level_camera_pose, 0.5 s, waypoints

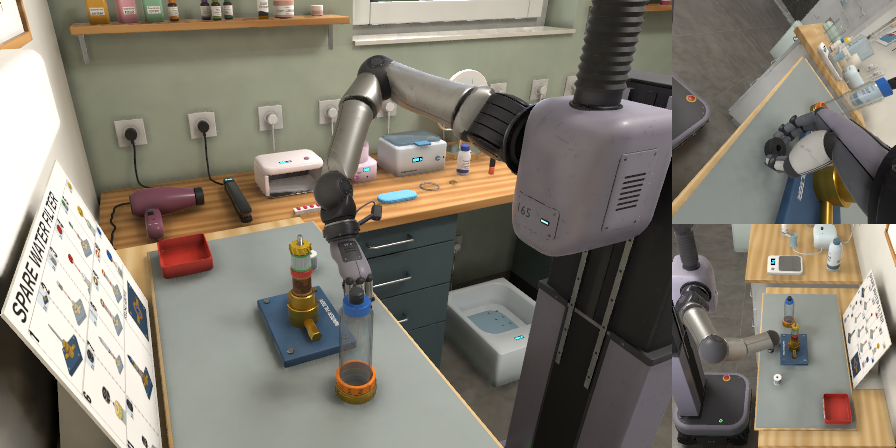R 35 504 695, 0 100 0, 31 0 -95, 21, tips 12 22 104, 20 55 105, 5 56 105, -9 36 47. Base. Camera 533, 0 45 89, 100 1 0
R509626424500600500531500405021t500500500i500500500m500500500r500500500 B500500500

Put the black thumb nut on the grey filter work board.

R508627424500600500531500405006t502521494i498489496m499490495
